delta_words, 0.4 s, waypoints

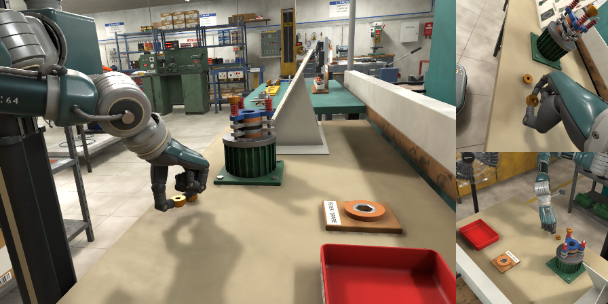R -101 247 530, -2 100 0, 60 1 80, 12, tips 17 28 106, 18 65 108, 7 45 63, -10 43 56, -22 42 51. Base. Camera 264, -2 28 96, 100 7 0

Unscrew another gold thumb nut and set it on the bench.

R right 1 down 7 cw 1 close 12t500504498i501494497m500500500r500500500l501499500 B500500500
